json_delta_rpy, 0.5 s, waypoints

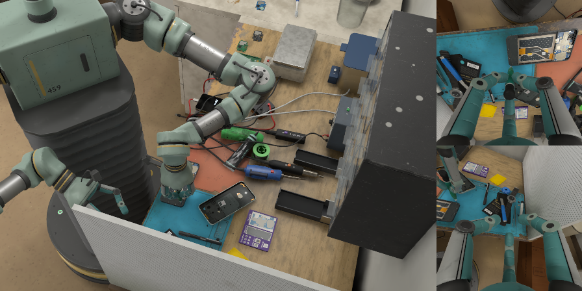R 411 -30 141, 71 50 -50, 49 -86 -15, 36, tips 0 -26 146, 23 13 147, -22 12 146. L 392 157 93, 0 0 -100, -92 39 0, 6, tips 0 14 146, 10 -5 146, -8 -3 146. Base. Camera 1015 -79 1259, -50 29 -82, 48 87 1

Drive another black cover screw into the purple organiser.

{"right": {"position": {"x": 0.2, "y": 0.0, "z": -0.1}, "thumb": {"thumb_x": 0.0, "thumb_y": 0.6, "thumb_z": -0.4}, "index": {"index_x": -0.5, "index_y": 0.1, "index_z": -0.6}, "middle": {"middle_x": -0.2, "middle_y": 0.0, "middle_z": 0.0}}, "left": {"position": {"x": 1.2, "y": 4.5, "z": -0.2}, "rotation": {"roll": 0.0, "pitch": 0.0, "yaw": 61.8}, "grip": 0.24, "thumb": {"thumb_x": -1.0, "thumb_y": -32.8, "thumb_z": -23.8}, "index": {"index_x": -30.8, "index_y": 23.0, "index_z": -29.8}, "middle": {"middle_x": 28.9, "middle_y": 23.0, "middle_z": -28.9}}, "base": {"forward": -0.1, "left": 0.1, "turn_left": 0.0}}
